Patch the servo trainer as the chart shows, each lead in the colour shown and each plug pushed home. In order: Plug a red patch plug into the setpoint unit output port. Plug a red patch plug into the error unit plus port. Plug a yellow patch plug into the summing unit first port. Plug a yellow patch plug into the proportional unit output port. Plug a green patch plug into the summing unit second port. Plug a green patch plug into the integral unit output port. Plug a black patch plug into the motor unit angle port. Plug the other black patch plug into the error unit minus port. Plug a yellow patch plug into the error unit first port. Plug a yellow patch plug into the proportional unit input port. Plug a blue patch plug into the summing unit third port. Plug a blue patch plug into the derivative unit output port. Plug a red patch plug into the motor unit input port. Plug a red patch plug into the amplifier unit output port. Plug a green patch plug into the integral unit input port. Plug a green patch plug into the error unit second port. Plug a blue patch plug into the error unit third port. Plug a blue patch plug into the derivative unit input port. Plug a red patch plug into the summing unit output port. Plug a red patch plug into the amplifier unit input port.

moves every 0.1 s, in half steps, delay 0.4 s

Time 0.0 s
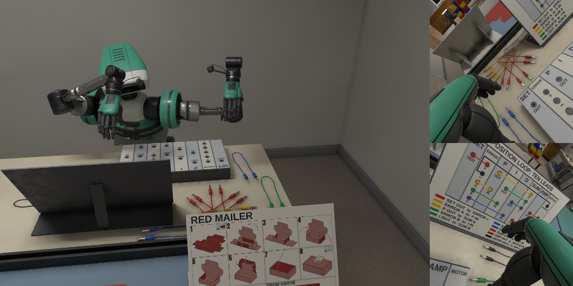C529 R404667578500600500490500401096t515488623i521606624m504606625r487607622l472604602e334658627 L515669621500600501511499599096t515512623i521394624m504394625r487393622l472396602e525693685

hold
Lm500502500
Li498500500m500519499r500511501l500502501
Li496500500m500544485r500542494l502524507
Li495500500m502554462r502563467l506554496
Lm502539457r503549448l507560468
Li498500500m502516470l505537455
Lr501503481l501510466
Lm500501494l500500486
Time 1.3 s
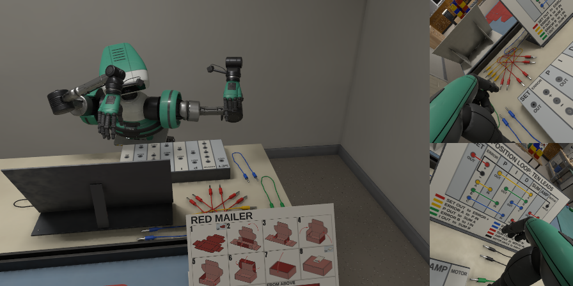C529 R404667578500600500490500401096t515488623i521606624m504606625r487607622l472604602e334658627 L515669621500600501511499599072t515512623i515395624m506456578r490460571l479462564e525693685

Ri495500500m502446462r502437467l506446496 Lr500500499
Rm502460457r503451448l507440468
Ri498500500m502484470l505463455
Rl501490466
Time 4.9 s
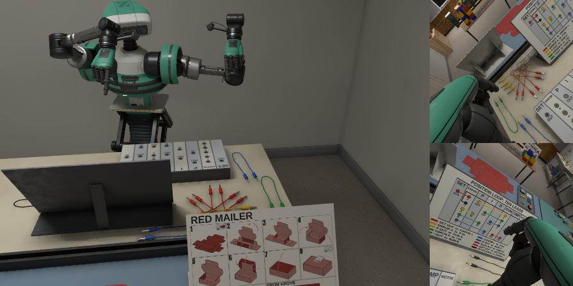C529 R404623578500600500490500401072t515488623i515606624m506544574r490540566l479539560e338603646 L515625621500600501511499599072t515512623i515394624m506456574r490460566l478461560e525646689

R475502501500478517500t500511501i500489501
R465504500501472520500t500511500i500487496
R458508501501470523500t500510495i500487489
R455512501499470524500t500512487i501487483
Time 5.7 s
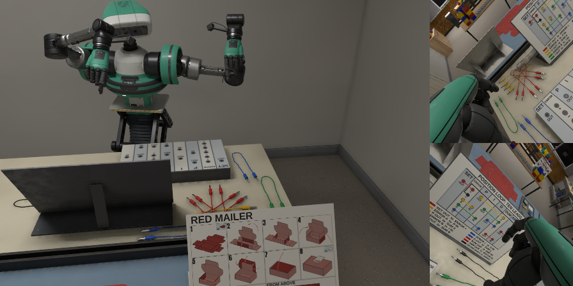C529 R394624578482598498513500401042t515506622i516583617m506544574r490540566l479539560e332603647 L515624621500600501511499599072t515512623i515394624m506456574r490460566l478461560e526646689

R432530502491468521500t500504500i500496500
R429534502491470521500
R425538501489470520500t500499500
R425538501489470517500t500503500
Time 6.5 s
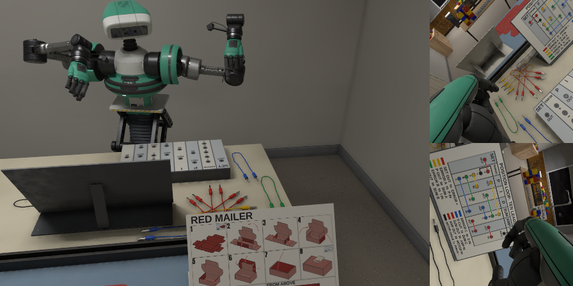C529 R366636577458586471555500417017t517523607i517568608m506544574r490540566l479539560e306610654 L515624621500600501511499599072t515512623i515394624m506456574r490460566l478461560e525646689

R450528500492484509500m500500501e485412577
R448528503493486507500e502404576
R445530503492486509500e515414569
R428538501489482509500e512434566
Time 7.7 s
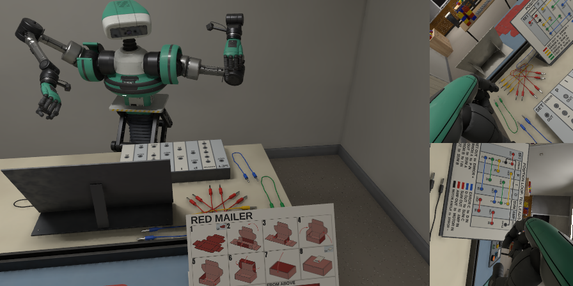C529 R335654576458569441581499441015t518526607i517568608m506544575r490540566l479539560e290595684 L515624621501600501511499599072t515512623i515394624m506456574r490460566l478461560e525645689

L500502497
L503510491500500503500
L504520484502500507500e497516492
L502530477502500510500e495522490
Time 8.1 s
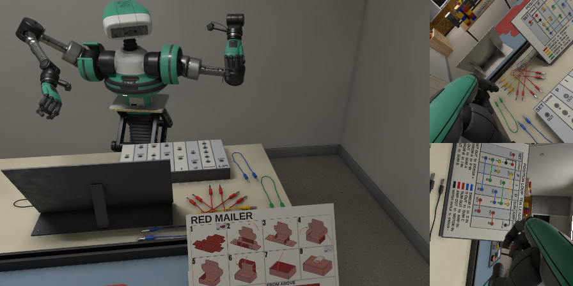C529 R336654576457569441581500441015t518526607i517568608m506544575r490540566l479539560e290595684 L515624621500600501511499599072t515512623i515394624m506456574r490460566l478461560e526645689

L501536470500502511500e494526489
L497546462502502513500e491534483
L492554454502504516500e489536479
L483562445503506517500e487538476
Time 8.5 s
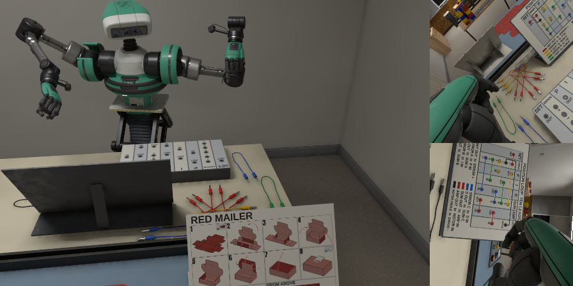C529 R335654576457569441581500441015t518526607i517568608m506544575r490540566l479539560e290595684 L515627619497600502511499599072t515512623i515394624m506456574r490460566l478461560e525647689

L473566439503508517500e482540469
L460568432502510516500e478540462
L443570427502512516500e473540455
L427568423502514516500e469538451
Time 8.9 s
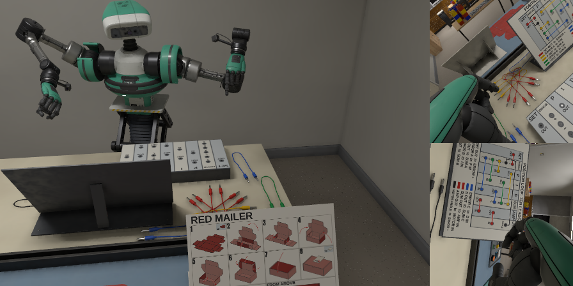C529 R335654576457569441581500441015t518526607i517568608m506544575r490540566l479539560e290595684 L514638610487599503513498599072t515512623i515394624m506456574r490460566l478461560e524653685

L413564420502516513500e464534444
L399558421500518508500e462528442
L386550425499520507500e457522440
L378542431496522504500e456514442
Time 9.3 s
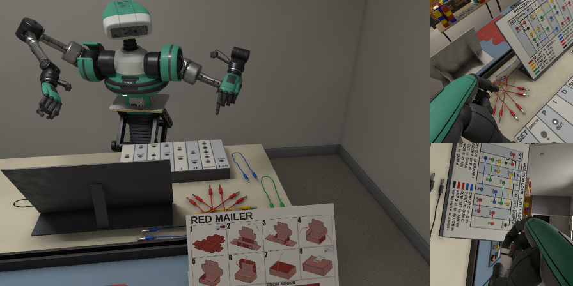C529 R336654576457569441581500441015t518526607i517568608m506544575r490540566l479539560e290595684 L504652596476597508522498598072t515512623i515394624m506456574r490460566l478461560e519661678

L374534439496522502500e456508445
L373528448494522497500e456500445
L376520457494520495500e456496447
L384514465493520493500e459490453
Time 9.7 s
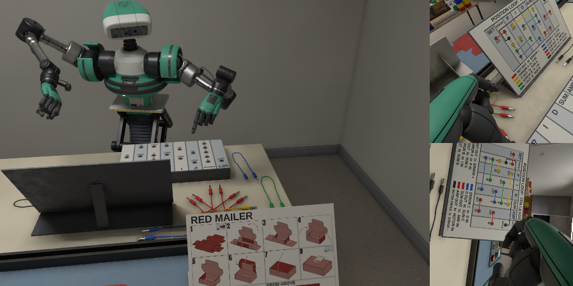C529 R336654576457569441581500441015t518526607i517568608m506544575r490540566l479539560e290595684 L482664579471595513535498593072t515512623i515394624m506456574r490460566l478461560e512666665

L394512472493518493500e462488459
L407508479493516493500e466486466
L422506484493514493500e472486471
L439502489493510493500e478486477
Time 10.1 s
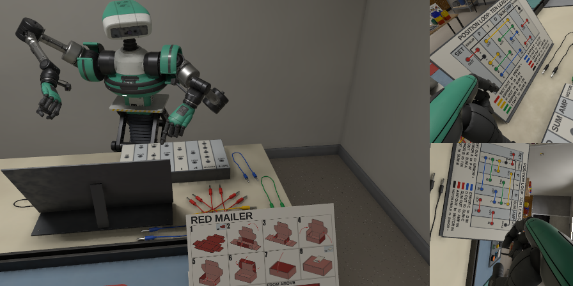C529 R335654576457569441581500441015t518526607i517568608m506544575r490540566l479539560e290595684 L456670568476596515550499587072t515512623i515394624m506456574r490460566l478461560e502666652

L455502493494508495500e484490485
L470500497496506496500e490492490
L484500499
L494498500
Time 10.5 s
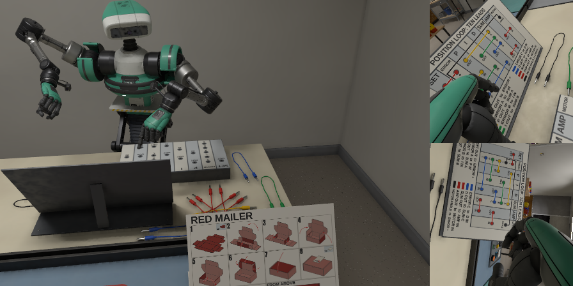C529 R335654576457569441581500441015t518526607i517568608m506544575r490540566l479539560e290595684 L438672564484598513560499580072t515512623i515394624m506456574r490460566l478461560e494663644

hold
hold
hold
R501500501
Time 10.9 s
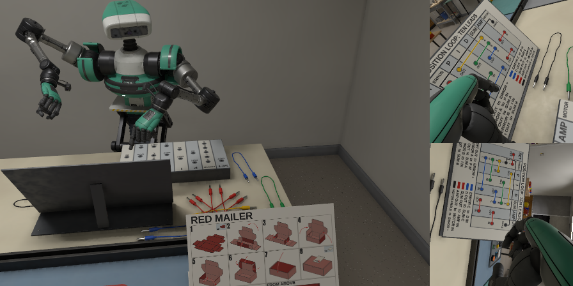C529 R335654576457569441581500441015t518526607i517568608m506544575r490540566l479539560e290595684 L432672563487598511563500578072t515512623i515394624m506456574r490460566l478461560e492661641

R509504503503500494500
R523510505505500486500
R536516509509498476500
R547520514512498467500
R560520518516498460500 L500500500
R571518521520498450500e487528485
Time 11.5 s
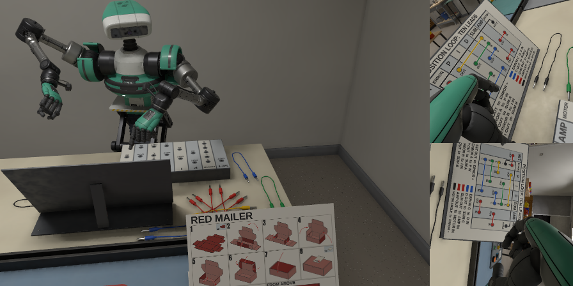C529 R338655576461572442581497441015t518526607i517568608m506544575r490540566l479539560e290595683 L432672563487598511563500578072t515512623i515394624m506456574r490460566l478461560e492661641

R580512523522500441500e483536484
R583504526526502434500
R584494527528504427500
R583478526530508421500
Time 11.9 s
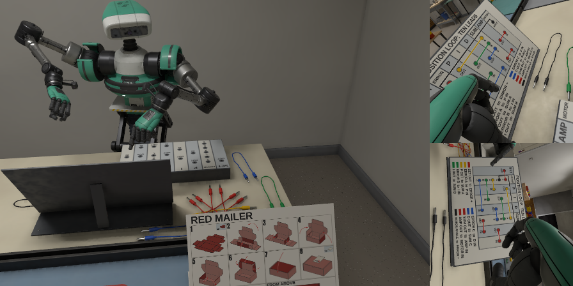C529 R349660580480584450579484441015t518526607i517568608m506544575r490540566l479539560e289598682 L432672563487598511563500578072t515512623i515394624m506456574r490460566l478461560e492661641

R577464520533510416500
R563450512536514410500
R541438500537520406500
R519430488541524404500
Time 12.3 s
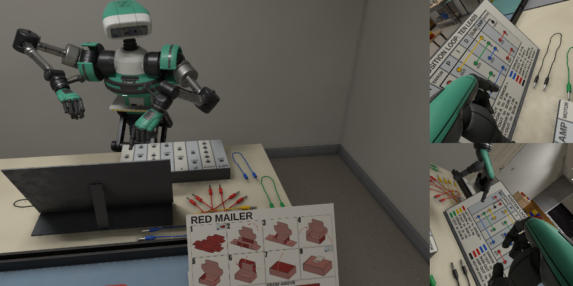C529 R368660586523592467563460434015t518526607i517568608m506544575r490540566l479539560e286605678 L432672563487598511563500578072t515512623i515394624m506456574r490460566l478461560e492661641

R497432477545528402500e483554500
R476438467552532398500e484554502
R465430459566532384500e487558499 Le500502500
R452424452577530369500e491558497
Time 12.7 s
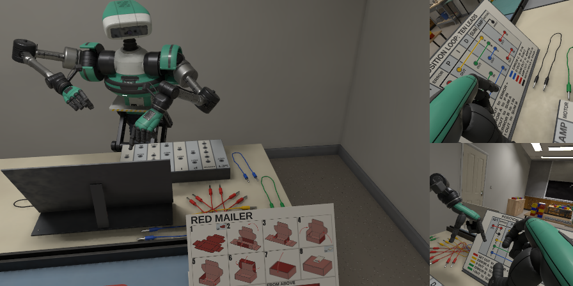C529 R381648588574565483523451416015t518526607i517568608m506544575r490540566l479539560e282616676 L432672563487598511563500578072t515512623i515394624m506456574r490460566l478461560e492661641

R432434447581526362500e494558497
R414454446579524360500e496558502
R398484448577524361500e496558504
R388510452575524362500e495552511
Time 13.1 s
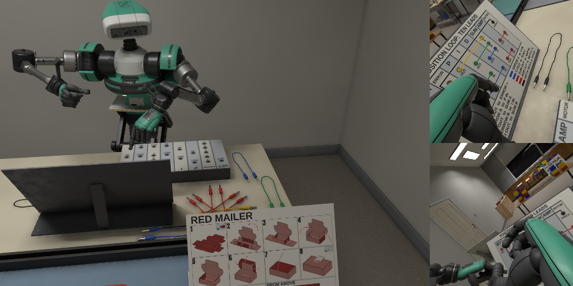C529 R377630580597501478478495403015t518526607i517568608m506544575r490540566l479539560e280627676 L432672563487598511563500578072t515512623i515394624m506456574r490460566l478461560e492661641

R387540462573524368500e496552513
R395554475568526372500e495546517
R406572489563526378500e496544518
R419578501559526385500e496540521
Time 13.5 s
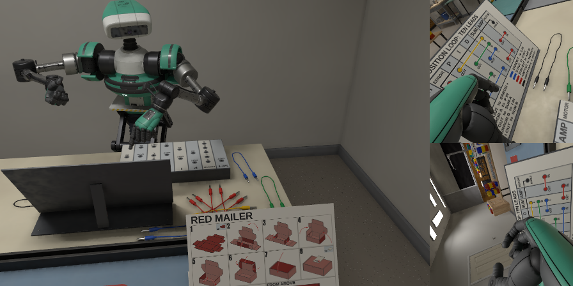C529 R357621567555440442496567426015t518526607i517568608m506544575r490540566l479539560e279638676 L432672563486598511563500578072t515512623i515394624m506456574r490460566l478461560e492661641

R432578510556526394500e496536524
R448578520552526404500e498530523
R461572527547524412500e498524523
R471564531543524422500e496522521
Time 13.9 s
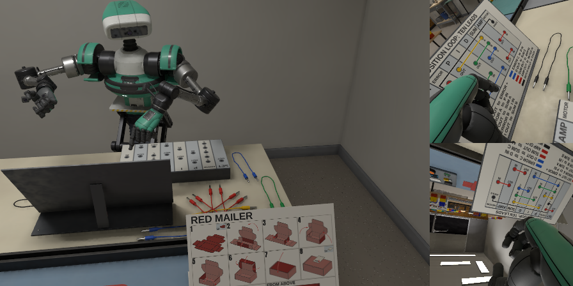C529 R332634561488458410556572459015t518526607i517568608m506544575r490540566l479539560e277648680 L432672563487598511563500578072t515512623i515394624m506456574r490460566l478461560e492661641

R480554530539522432500e498520517
R488542530534518441500e499516516
R492532529528516452500e499512516
R494526524523512464500e500508511
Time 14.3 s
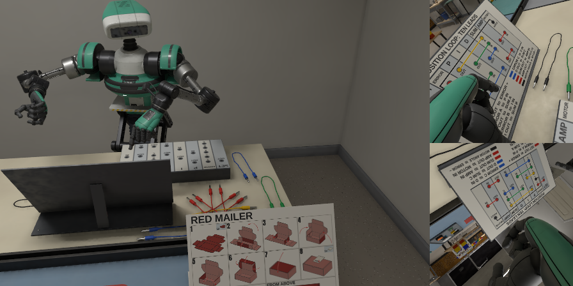C529 R320653566460513409588535467015t518526607i517568608m506544575r490540566l479539560e277655685 L432672563486598511563500578072t515512623i515394624m506456574r490460566l478461560e492661641

R496518518516510474500e500506508
R499510510511506483500e499504504
R500504506505504491500e500502500
hold
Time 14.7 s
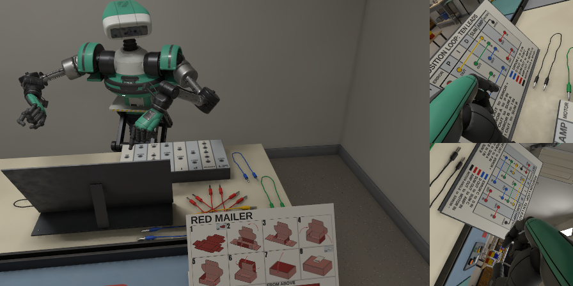C529 R318663573462550422591507460015t518526607i517568608m506544575r490540566l479539560e276658689 L432672563486598511563500578072t515512623i515394624m506456574r490460566l478461560e492661641

R500498500
hold
hold
Rt499498500i499502500 Lt500495501i500505501
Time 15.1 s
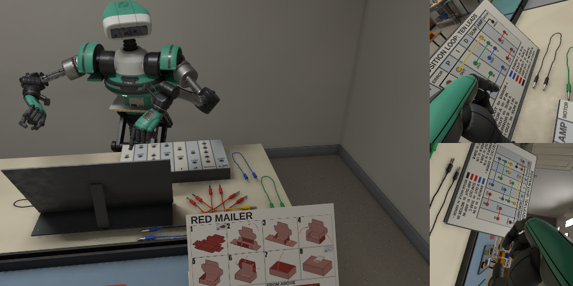C529 R317666575465559427590500456015t518526607i517568608m506544575r490540566l479539560e276659690 L432673563487598511563500578072t515512623i515394624m506456574r490460566l478461560e492661641

Lt500489502i500511502
Ri500502500 Lt500488501i500512501
Lt500489499i500513495
Lt500490494i500511490
Lt500489487i501512483
Lt501489484i501510487
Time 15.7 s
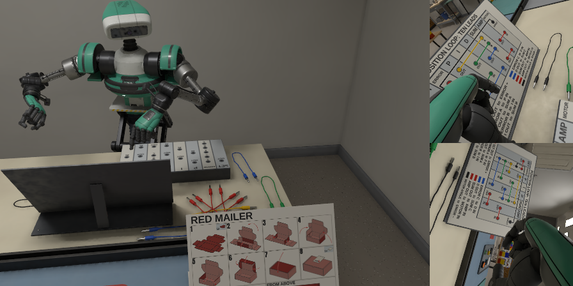C529 R317666575464559427590500456017t517524607i517570608m506544575r490540566l479539560e276659690 L432672563487598511563500578063t515507624i515401625m506456574r490460566l478461560e492661641

Lt501491488i501510493
Lt501489494i501510499
Lt500490498i500505500
Lt500496499i500504500
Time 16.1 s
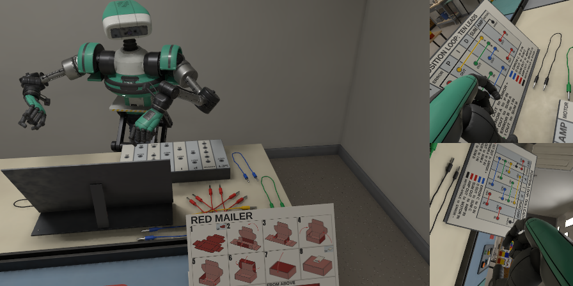C529 R318666575464559427590500456018t517524607i517570608m506544575r490540566l479539560e276659690 L432672563487598511563500578035t516489615i516421611m506456574r490460566l478461560e492661641

hold
Lt500501500
Lt500498500
Lt500499500
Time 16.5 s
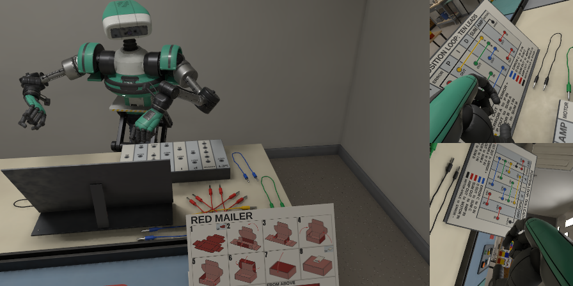C529 R318666575464559427590500456018t517524607i517570608m506544575r490540566l479539560e276659690 L432672563487598511563500578019t517478607i517431608m506456574r490460566l478461560e492661641

Lt500498499i500504499m500500499r500500499l501500499
Lt500499500i500501500m500501500r499500500l501500500
Lt501499500i500499500m500500501r499500500
Lm500500501r500500501
Li500499500
hold
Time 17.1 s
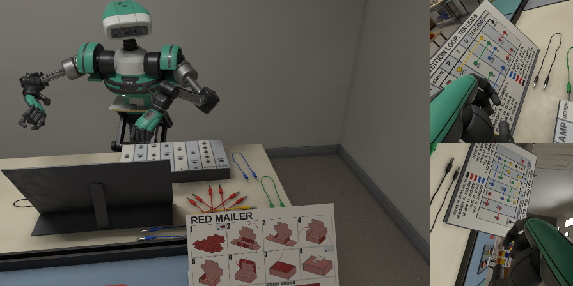C529 R318666575464559427590500456018t517524607i517570608m506544575r490540566l479539560e276659690 L432672563487598511563500578015t517475606i517434607m506456574r490460566l479461560e492661641

hold
Lr500500499
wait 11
L500500503
hold
hold
L500498500
R501498501500498500500
hold
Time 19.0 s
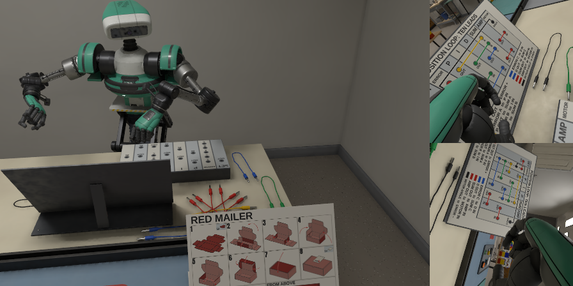C529 R317666575464559427590500456018t517524607i517570608m506544575r490540566l479539560e276659690 L432673563487598511563500578015t518474606i517432608m506457575r490460566l479461560e492661641

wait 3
B498502498
B495505496
B492508495
B490510493
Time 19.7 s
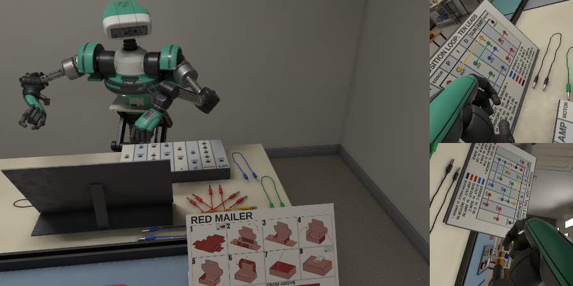C529 R318665575465559427590500457018t517524607i517570608m506544575r490540566l479539560e276659690 L432672563487598511563500578015t518474606i517432608m506457575r490460566l479461560e492661641

B487512491
B485514489
R499500501 B483517487
B480520485
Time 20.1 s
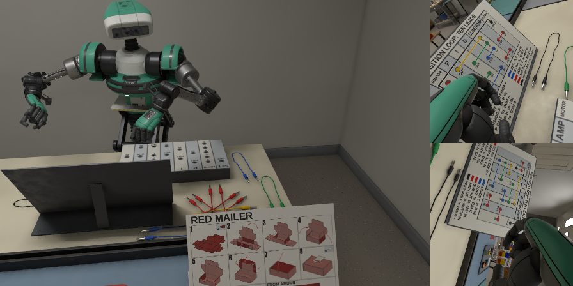C529 R319665579464559428589500455018t517524607i517570608m506544575r490540566l479539560e279659694 L433672565487598511564500577015t518474606i517432608m506457575r490460566l479461560e494661642

B477522484
B476524482
B474526480
B471529479
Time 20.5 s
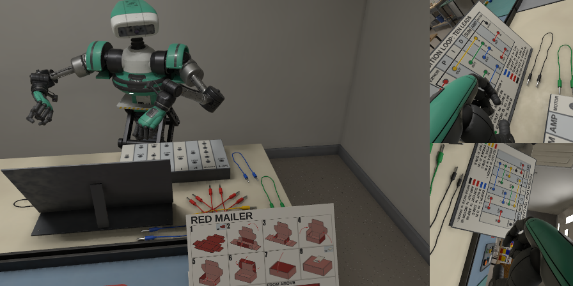C529 R321666588461559429588500452018t517524607i517570608m506544575r490540566l479539560e286659706 L435673570487598512567500574015t518474606i517432608m506457575r490460566l479461560e499661645

B469531478
B468532476
B466534474
B464536473
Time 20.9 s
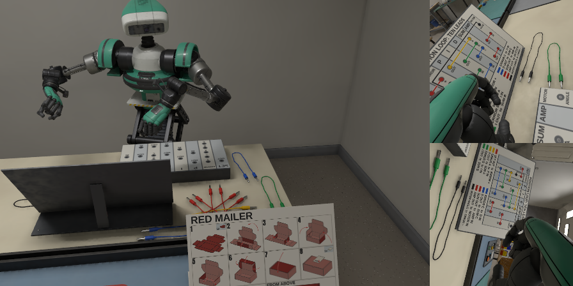C529 R326666601458559431585500448018t517524607i517570608m506544575r490540566l479539560e294659717 L438672577488598513570500571015t518474606i517432608m506457575r490460566l479461560e505661648

B463537473
B462538472
B461540470
B460541469
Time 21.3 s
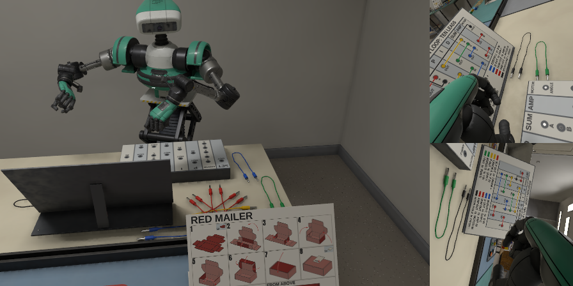C529 R333666619453559434581500442018t517524607i517570608m506544575r490540566l479539560e310659737 L444672587489598513575500566015t518474606i517432608m506457575r490460566l479461560e515661653

B458542469
B457543469
B457544468
B457544467
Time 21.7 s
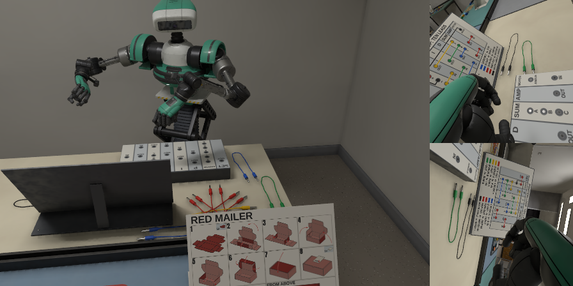C529 R345666642447559439575500434018t517524607i517570608m506544575r490540566l479539560e336659764 L452672600490598514581500558015t518474606i517432608m506457575r490460566l479461560e531661659

B456545467
B456545467
B456545467
B456544467
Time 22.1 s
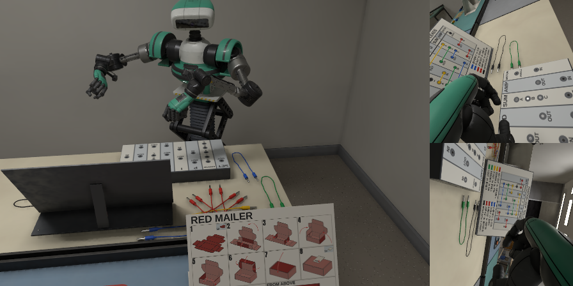C529 R357665661442559444570500428018t517524607i517570608m506544575r490540566l479539560e355659780 L461672610491598515586500551015t518474606i517432608m506457575r490460566l479461560e542661662

B456544468
B457544468
B457544468
B458543468
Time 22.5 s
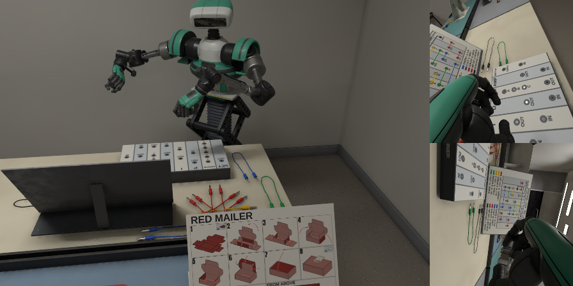C529 R375665684436559450561500421018t517524607i517570608m506544575r490540566l479539560e390659805 L473672622493598516591500542015t518474606i517432608m506457575r490460566l479461560e561661665

B459542469
B460541470
B460540471
B461538471
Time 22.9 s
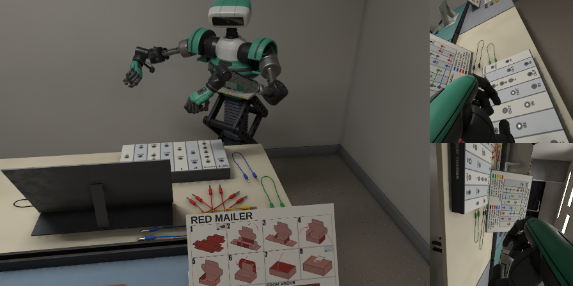C529 R391666700432559456554500416018t517524607i517570608m506544575r490540566l479539560e412659818 L483672630494598517594500534015t518474606i517432608m506457575r490460566l479461560e572661665

B463537472
B465536474
B466534475
B468532476
